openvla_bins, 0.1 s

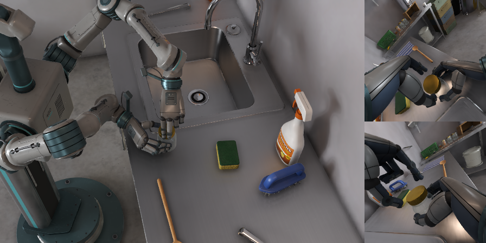R -53 53 1444, 93 13 35, 11 79 -61, 56, tips 17 11 122, 21 83 123, 4 83 123, -13 82 119, -28 80 106. L -50 13 1394, -3 61 79, -2 -79 61, 66, tips 15 -7 122, 24 -88 123, 6 -88 123, -9 -31 78, -19 -32 70. Camera 1221, 2 -61 -79

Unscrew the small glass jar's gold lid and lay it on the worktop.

128 128 128 128 128 128 114 128 128 128 128 128 128 128 128 128 128 128 128 128 128 128 128 131 131 127 131 130 177 128 126 128 128 127 128 128 128 128 128 128 128 128 128 128
